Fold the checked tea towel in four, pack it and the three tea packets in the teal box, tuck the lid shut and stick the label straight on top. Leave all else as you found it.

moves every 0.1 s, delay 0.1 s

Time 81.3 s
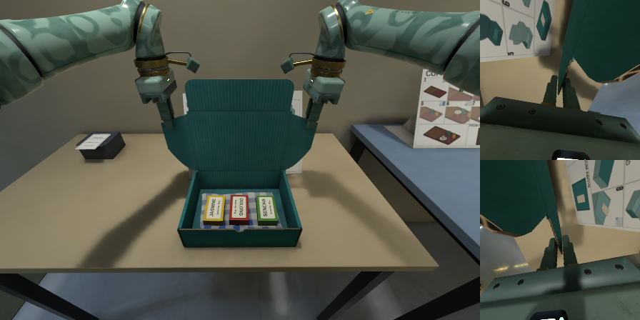C538 R545558362496600501500499600008e578511296 L454557361504600500501500400008e421514297 E500538

R500499499500500500497 L500499499500500500497
hold
R500499499500500500497 L499499499501500500497
R500499499
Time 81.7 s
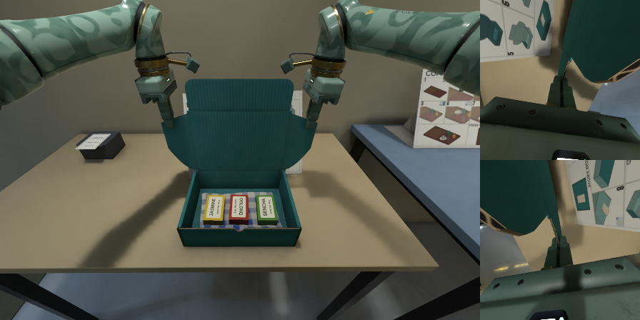C538 R545558362496600500500500600002e578511296 L454557361504600501500501400002e421514297 E500538

hold
R500499500500500500506 L500499500500500500506
hold
hold
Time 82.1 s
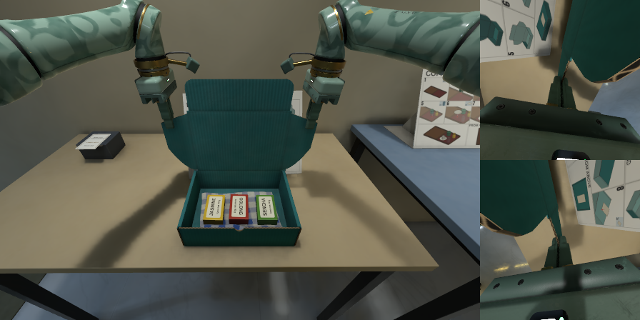C538 R545558362496600500500500600002e577511296 L454557361504600501500501400002e421514297 E500538

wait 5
R500499498
hold
hold
hold
R499498493500513500500 L501499493500486500500
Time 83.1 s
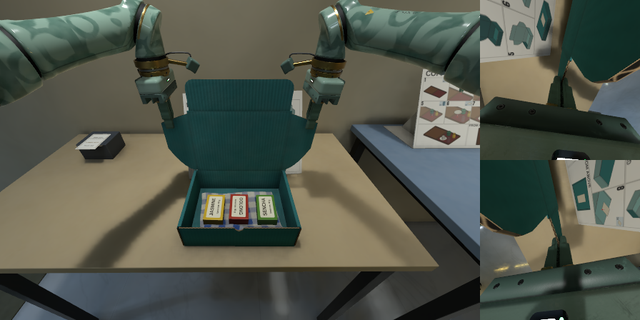C538 R545558362496600500500500600002e578511296 L454557361504600501500501400002e421514297 E500538

R497498487500527500500 L502499487500472500500
R495498483501535500500 L504499483500465500500
R493499482501538501500 L507500482500462500500
R490499481501541501500 L510500481501459500500
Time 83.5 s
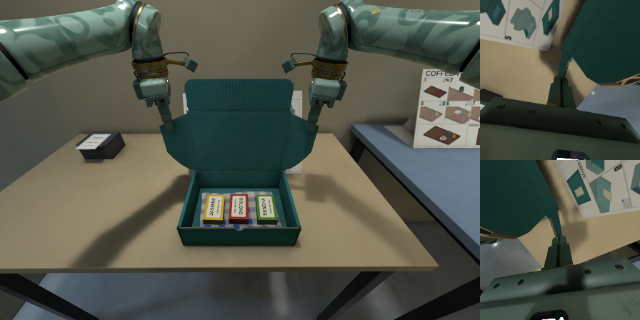C538 R544558356497600503539499592002e585510293 L455557356503600503540501408002e414514294 E500538

R487500480502541502500 L513501480502459499500
R485501480504541502500 L515502479504459498500
R485502480506539503500 L516504479506461497500e487512498
R484504480508537504500 L516505480509464496500
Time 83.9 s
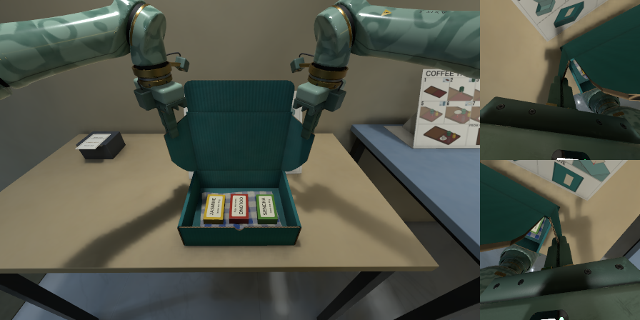C538 R539558349499600510585496553002e591510291 L460557348502599510586504449002e408517293 E500538

R485505480510533505500 L515507480510467496500
R486507481512528506500 L514509481512472495500
R488509481513524506500 L513511481513477494500
R490510481514518506500 L510513481514482495500
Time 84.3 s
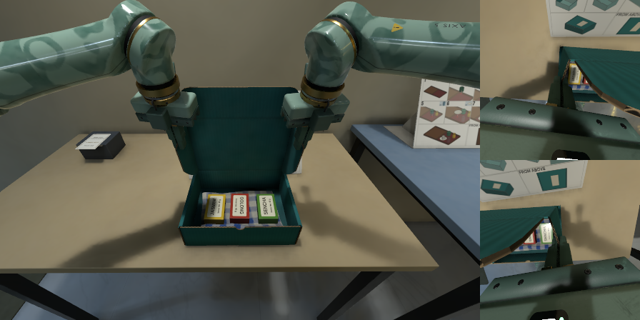C538 R533562341500596527600498508002e597513289 L466560340500596527600502493002e402522292 E500538

R493512481515513505500 L507514481515487496500
R495514482516508504500 L505516482516492497500
R497515483516504502500 L503517483516496498500
R499516484516500500500 L501518484516500500500
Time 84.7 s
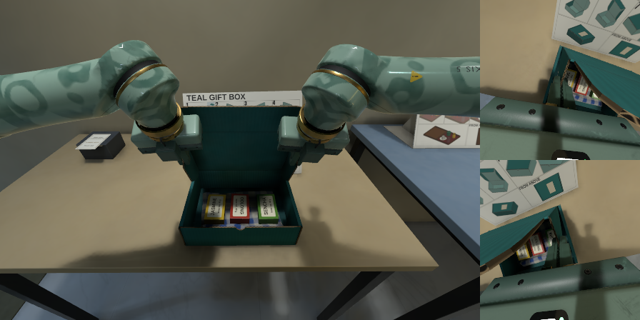C538 R531568333501587549599505490002e601516288 L468566333499587549599495510002e398527290 E500538

R500517485515497499500 L499519485515502502500
R501518486515495497500 L498521486515504504500e497498498
R502517488515495496500 L498520488514505505540e501489499
R501510492509496497500 L498513493509504504500e501488499
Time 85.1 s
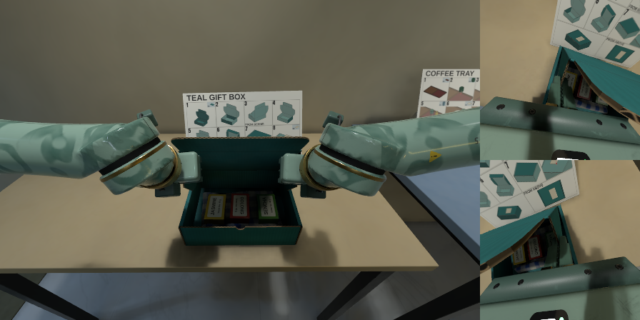C538 R532575327500573568600504495002e602518288 L468574327499573569600496506002e396526289 E500538

R499503497 L499505497
R499500499
L500499497498500500500
L499494486492502502500
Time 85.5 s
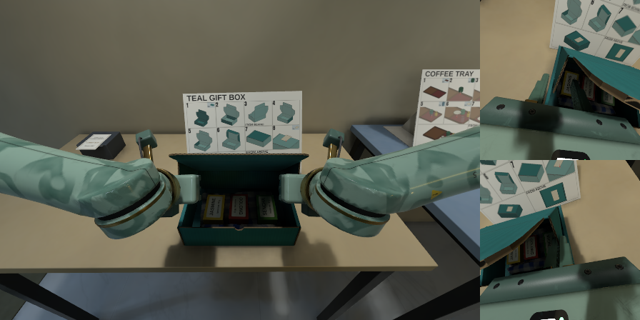C538 R532577326500570572600502498002e601518289 L467577326499569572600498503042e397525289 E500538

L498489474485504503500
L498489470481503502500
L498491472481501501500
L493495479483501500500
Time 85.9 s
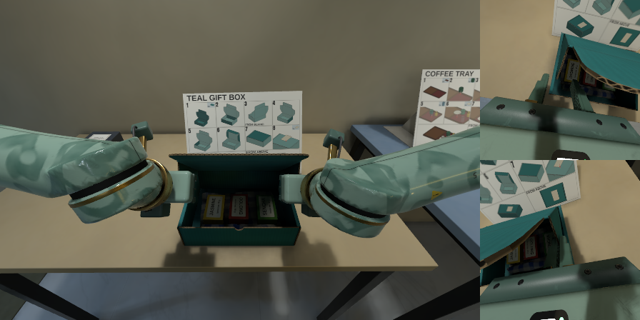C538 R532577326500570572600502498002e601518289 L467573316500583556600501499042e395522287 E500538

L486499487484500498500
L483502494483498488500
L486500499483495476500
L489497502483494471500
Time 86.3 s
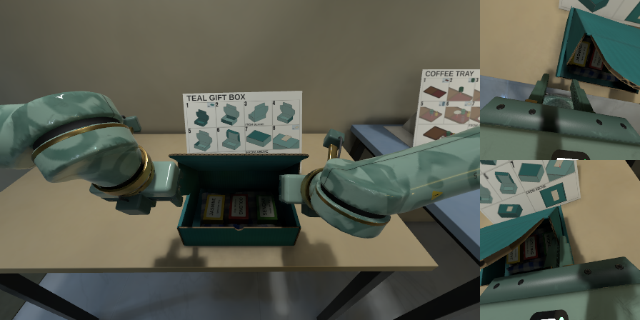C538 R532577326500570572600502498002e601518288 L461573311510594534599489501042e382530278 E500538

L493494503483494470500
L497491503482494470500
L500488503482494469497
L503484503482493468500
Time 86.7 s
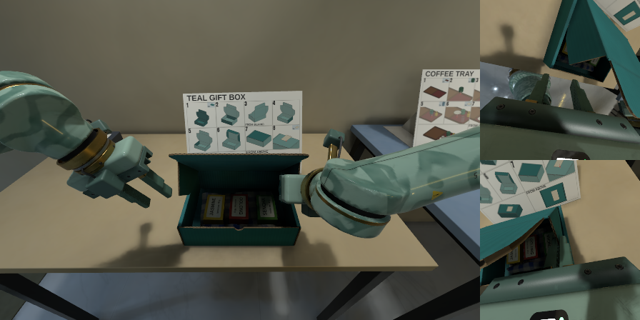C538 R532577326500570572600502498002e601518289 L459569312549586512584449519040e372541266 E500538

L505482504482493468500
L505480504481494468500
L505480505481494469497e495514489
L505479506482494469500e497513492
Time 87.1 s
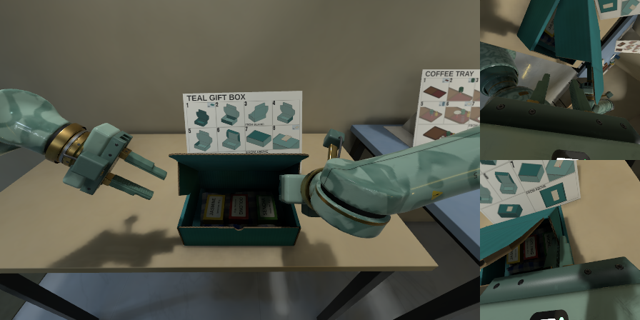C538 R532577326500570572600502498002e601518289 L460562314583555499550425543036e369548260 E500538

L504478506482494468500
L503478506481493468500
L502480506482494470500
L502487504489497481500
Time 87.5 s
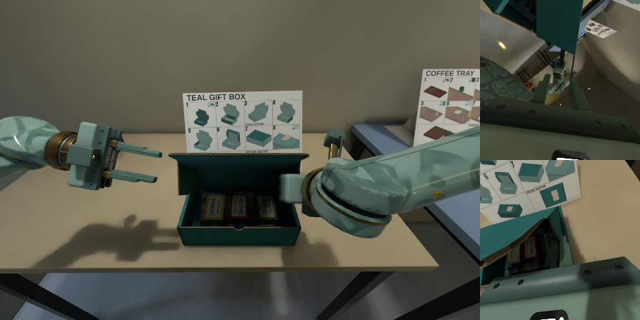C538 R532577326500570572600502498002e601518288 L461552317599512499509427567036e369555257 E500538

hold
hold
hold
L501500498500500500500
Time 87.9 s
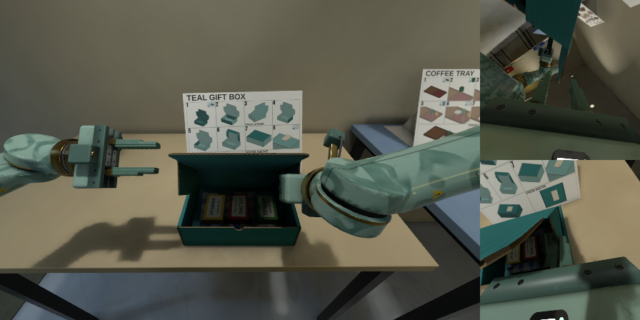C538 R532577326500570572600502498002e601518288 L461550318600500500500431572036e369556257 E500538

hold
R500500500
hold
R500500501
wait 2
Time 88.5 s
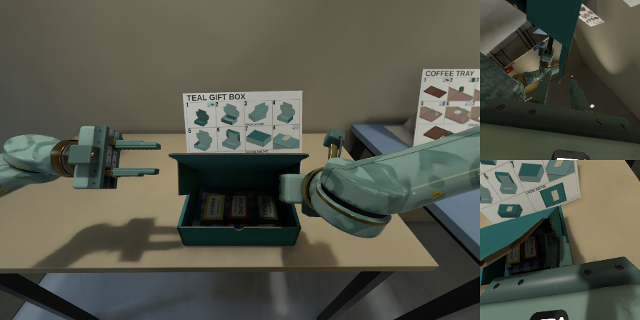C538 R532577326500570572600502498002e601518289 L462550318600500501500431572036e369556256 E500538

hold
L517497501500500500494
L531496502
R501500500 L527497502500500500494
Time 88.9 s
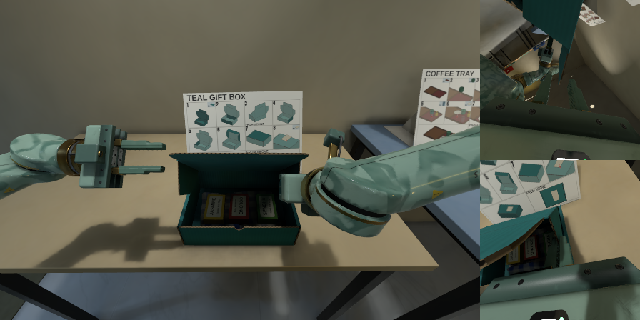C538 R532577326500570572600502498002e601518289 L468549319600500500500431572030e371557260 E500538

L513498501
L504499500500500500497
hold
hold
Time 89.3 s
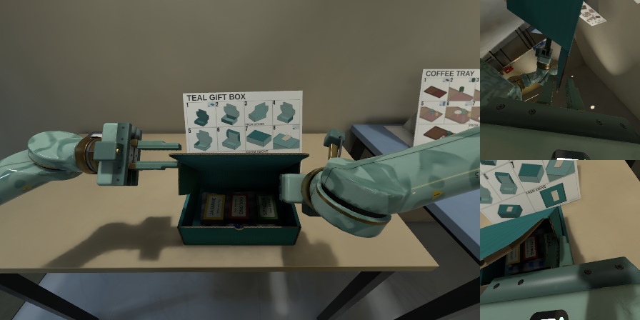C538 R532577326500570572600502498002e601518288 L472549319600500500500431572022e372558263 E500538

L500499499500500500494
hold
L500500499501500500494
hold
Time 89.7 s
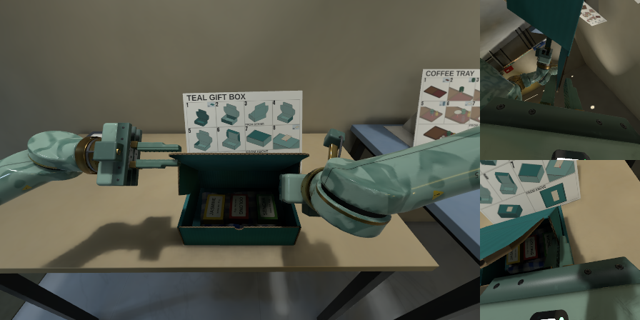C538 R532577326500570572600502498002e601518288 L472549319600500500500430572010e372558262 E500538

L501499500500500500497
L501499500
L500500499500500500497
L500500499
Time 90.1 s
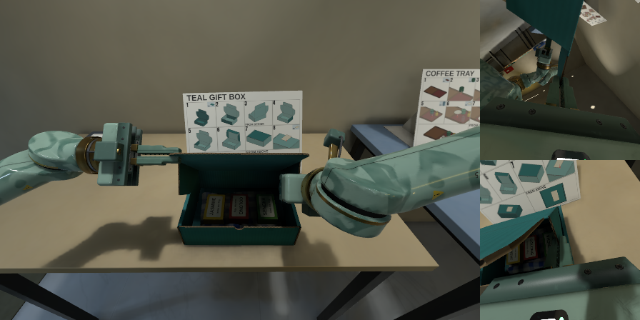C538 R532577326500570572600502498002e601518288 L472549319600500500500430572002e372558262 E500538

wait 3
L500499500500500500504
R500500499500500501540
hold
hold
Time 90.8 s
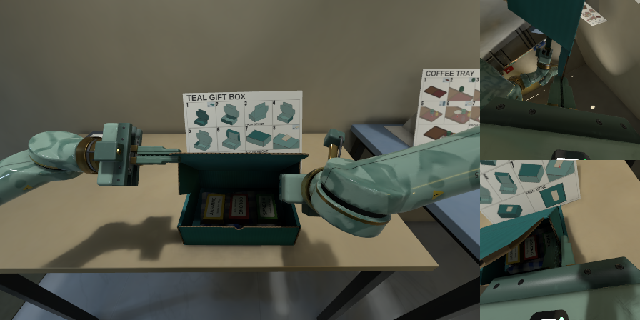C538 R532577326500570572600502498038e601518288 L472549319600500500500431572002e372558263 E500538

hold
R500499498 L500500499
R501495488494498498500
R502490475486496496500
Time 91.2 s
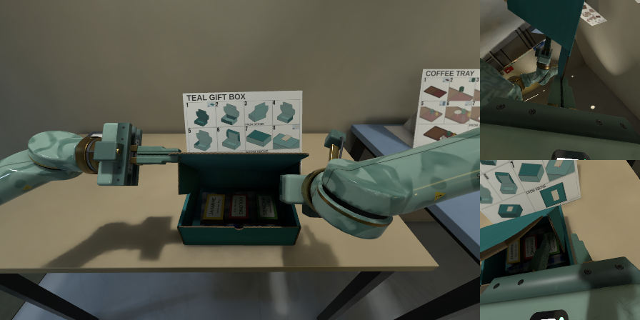C538 R532577324500572569600502499042e602517288 L472549319600500500500431572002e372558262 E500538

R502489470482497497500
R502491472481498499500
R507495479483499500500e510496490
R515499486485499500500
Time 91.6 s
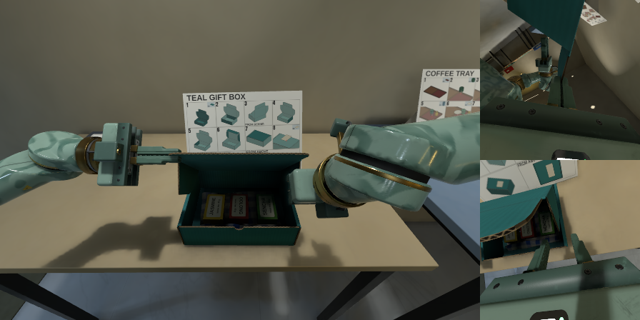C538 R534573313500587549600499502042e606514284 L472549319600500500500430572002e372558263 E500538

R528501499490493499500 L500500499503500500500
R538500510495484498496 L500502498506500500500
R535499522497476498500 L501504496510499500500
R525498533498471497496 L501506494513499500500
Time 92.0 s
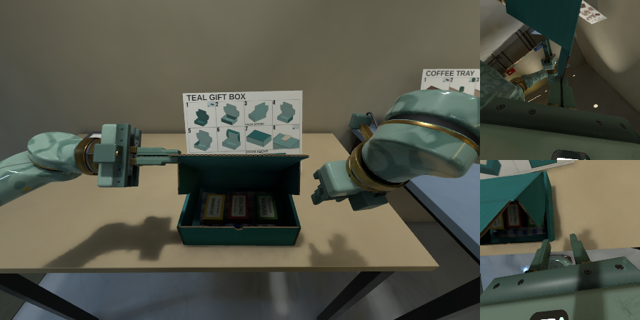C538 R547573317492592538597498524038e620520272 L472550318600500501500424566002e372559262 E500538

R510498543498467497500 L500508493517500500500
R500497552497463496496 L499511492520500500500
R495497555497460496500 L499513491523500500500
R491497551498460497496 L499515492526500500500
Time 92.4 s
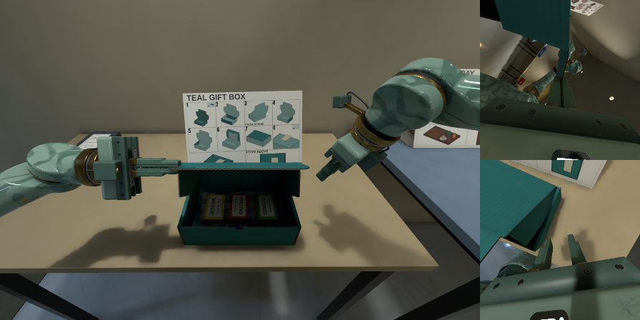C538 R549572337479594525571497570030e616522277 L472554315600500501500409542002e371562258 E500538

R481501536498461497500 L500517491529500500500
R469505520498461497496 L500518491531500500500
R458509503498461496500 L500519492532500500500
R454512490498464497496 L500521493533500501500
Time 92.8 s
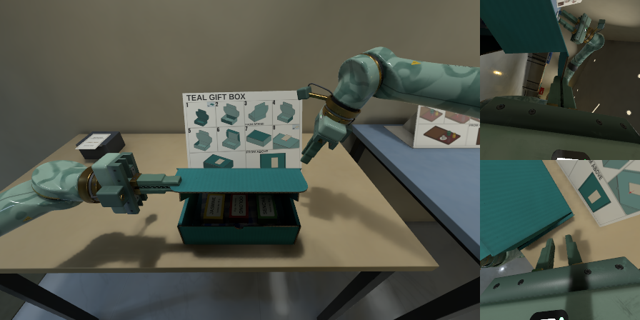C538 R537574347473596507521499598022e601522290 L472562311600500501500400500002e371567255 E500538

R463512487499476498500 L500522494535500501500
R478510490500491500496 L500521496535500500500e503512494
R487508493 L501520498535500500500
R490508493500500500496 L501520500536500501500
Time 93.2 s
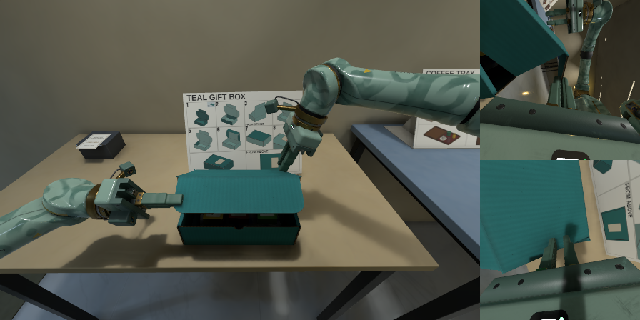C538 R526579344474597500499500600014e594523294 L472572310600499501500413452002e373573252 E500538

R493509492 L501519503536500501500
R497508493500500500497 L502518505536500500500
R499508494 L503515506534500500500
R499507496500501501497 L502514506531500500500
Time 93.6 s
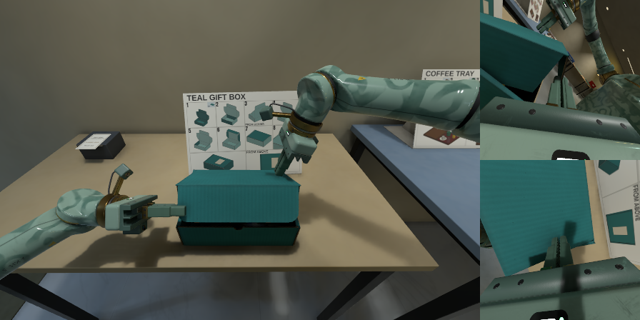C538 R524581341475597500499499600003e594524294 L471580312600500500500448415002e376580251 E500538

R499506496 L502512506527500500500
R500506497 L502510505524500500500
R500506497 L503510504521500500500
R500506497 L503509503519500500500
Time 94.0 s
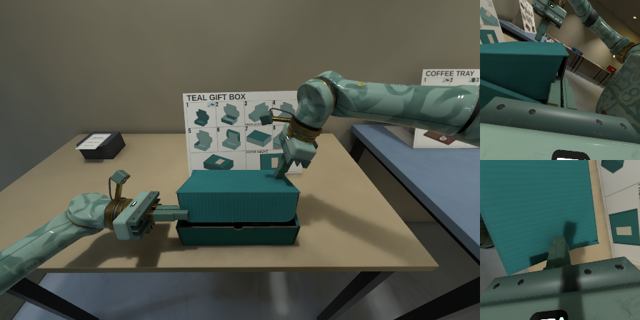C538 R524583340474597500499499600000e595525294 L471585314600500501501481402002e380585251 E500538

R500506497 L502507502515500500500
R500505497 L502506501511500500500
R499505497 L501505499
R499504497 L501504497501500499500
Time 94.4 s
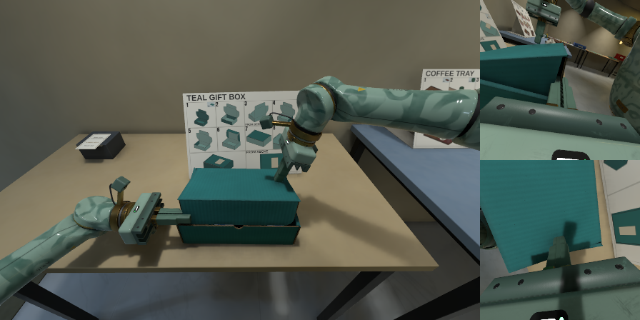C538 R524585339474597501500499600000e595526294 L471589314600500500500494400002e381587251 E500538

R500504497 L502503496497500499500
L502502495496500500500
R500502498 L501501497
hold
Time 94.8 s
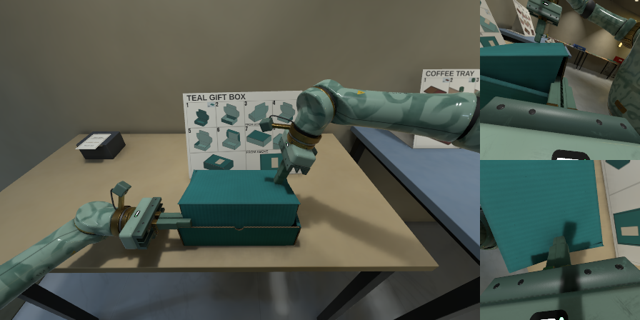C538 R524586339474597500500499600000e596527294 L472591313600499501501490401002e381588249 E500538

hold
hold
L501499498500500501510
L499499498500500501507
L490499499
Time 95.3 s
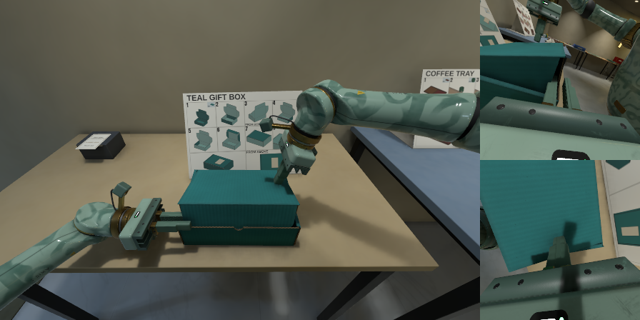C538 R524586339474597500499499600000e596527294 L472591312600500501501489401008e381587249 E500538

L481499499
R501500500 L475500499
L474499499
R500503499 L484499500
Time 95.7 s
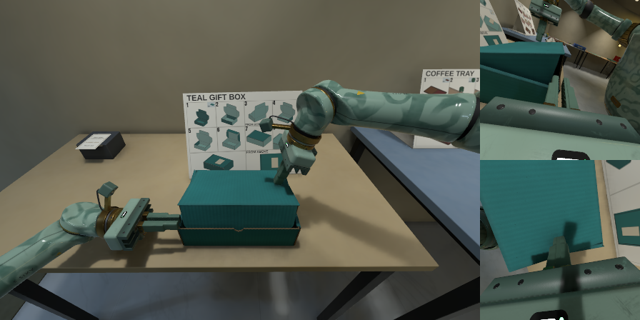C538 R524586339474597500500500600000e596527294 L462591312600500501501490401008e377584246 E500538

R500506498
R500509497 L500500500
R501511497e501502500
R501512497
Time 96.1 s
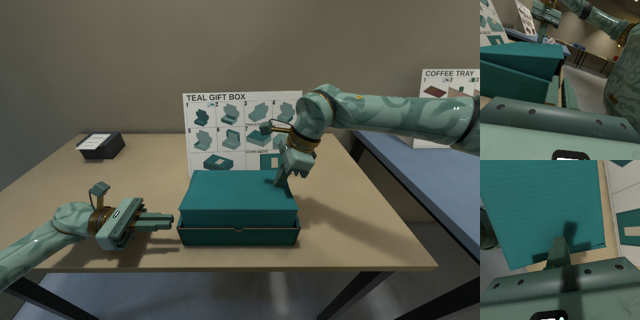C538 R524589338474597500500500600000e596528294 L460591312600500501501490401008e377583246 E500538

R501511497
R500510498
R500509498
R500508499
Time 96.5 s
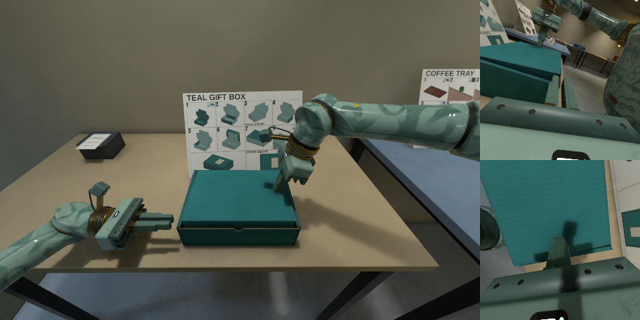C538 R524593337474597500500499600000e596529294 L460590312600500501501490401008e376583246 E500538

R500507499
R500505499
R500504500
hold
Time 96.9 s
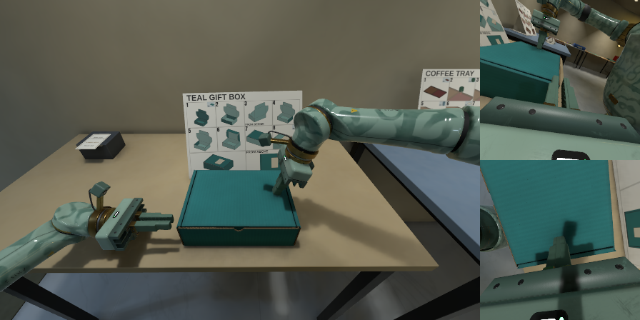C538 R524595337474597500500500600000e596530294 L460590312600500501501490401008e376583246 E500538

hold
hold
R509487497500500500510 L495486504501499502500
R519474493500500500531 L488476510503497505503
R533472488 L475483519506494512500
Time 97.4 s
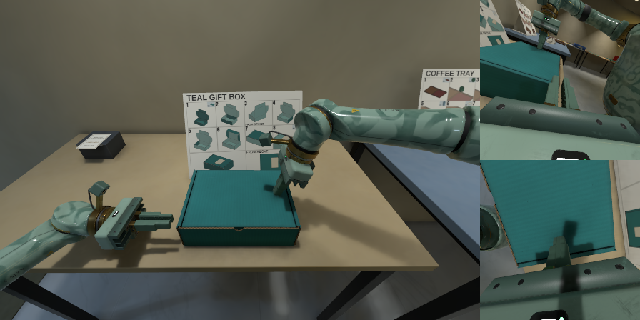C538 R527591336474597500500500600015e600527292 L459587313600502502502491400010e375580246 E500538

R545480484500500500524 L463499527509490519500
R551484482 L457506533511488522500
R552484481499500500523 L456507534511488522505
R552484481 L454507535510489522500
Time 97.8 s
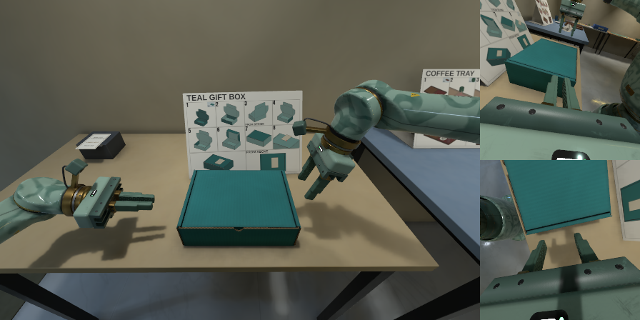C538 R545583330474596501500499600069e616525278 L443586326594528518517507402016e369569247 E500538

R548485483 L453507535510489522500
R530491489 L453506534511488522500
R511497496 L453505534511488522504
L452506535510488523500
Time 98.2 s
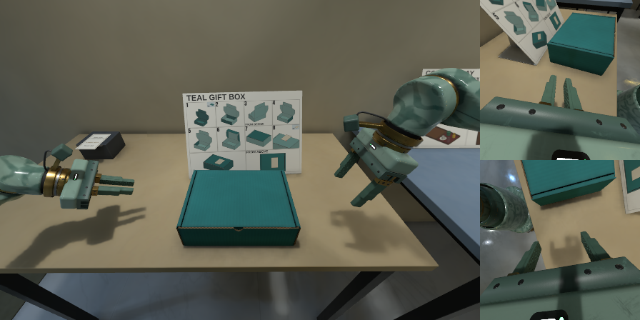C538 R561578324473596500500500600077e623525269 L423588341576551539527529408020e367563249 E500538

R500500500 L451506535511488523503
L452504534511488523500
L452503534511488523500
L452504534511488522500
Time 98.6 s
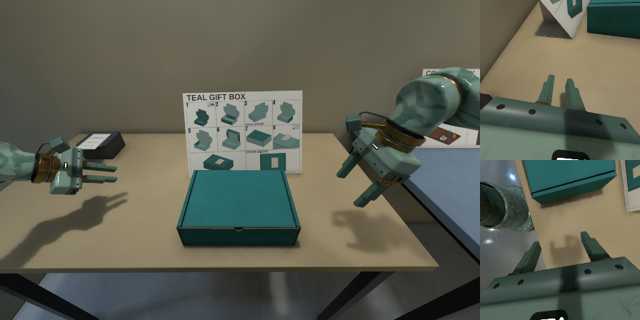C538 R562578324474596500500500600077e623525269 L402590356548564560529553420023e368560252 E500538

L452504534511488522504
L451502534511488523500
L451501533511488523503
L452501533511488523500
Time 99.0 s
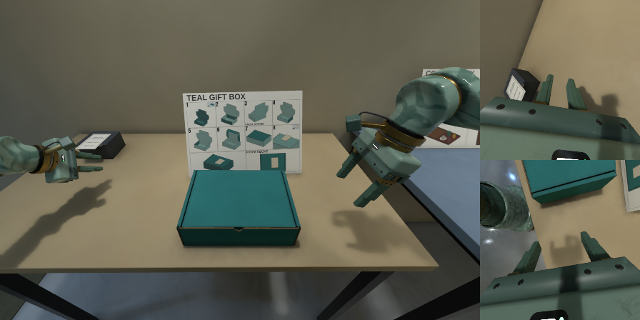C538 R562578324474596500500500600077e623525269 L381591371515564576521573435030e371562258 E500538

L453501532511488522500
L453500532511488522500
L456499530510488521500
L474500518506493514500
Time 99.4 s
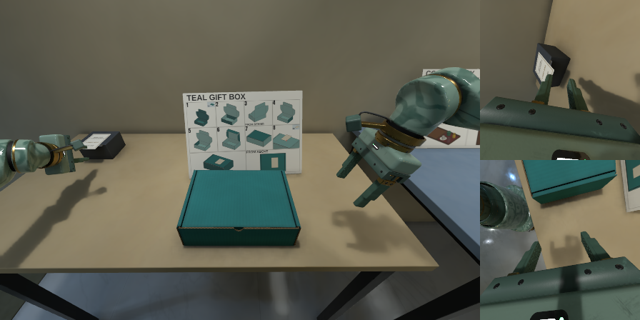C538 R562578324474596500500500600077e624525269 L360592385482551584505586449030e378565267 E500538

L492501506503497506503
hold
hold
hold
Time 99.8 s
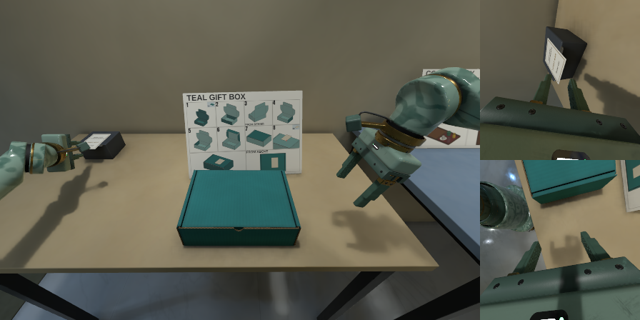C538 R562578324474596500500500600077e624525269 L355592388474545585500588453033e379566269 E500538

hold
hold
L498503511500500500497
L496507522
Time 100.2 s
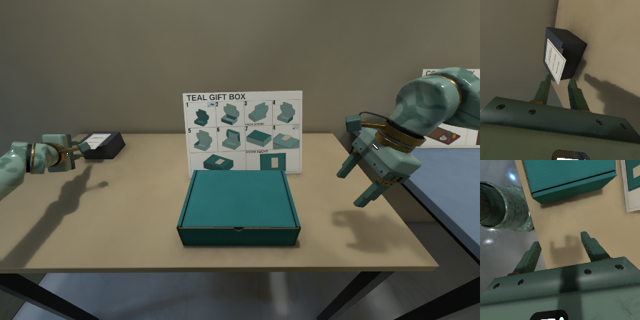C538 R562578324474596500500500600077e624525269 L355592390474545585500588453030e381566271 E500538

L495508523500499500500
L495507517500499500496
L496504511
L498502506
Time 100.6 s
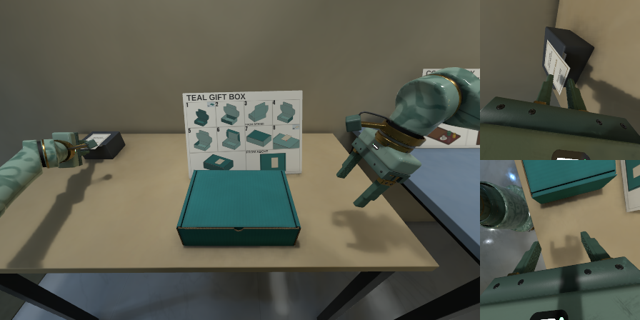C538 R562578324474596500500500600077e623525269 L353596397473545585501588453026e390564282 E500538

L499501503
hold
hold
L500500499500500500474
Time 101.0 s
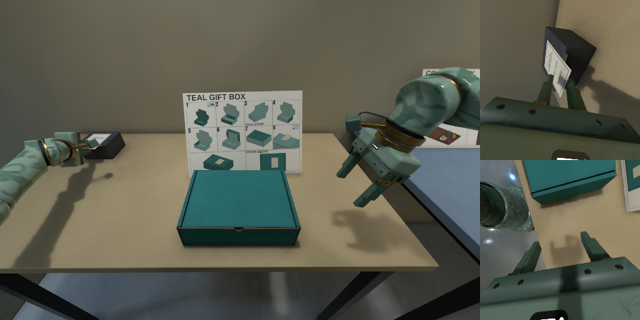C538 R562578324474596500500500600077e623525269 L353596398473545585501588453026e392563284 E500538

hold
hold
hold
hold
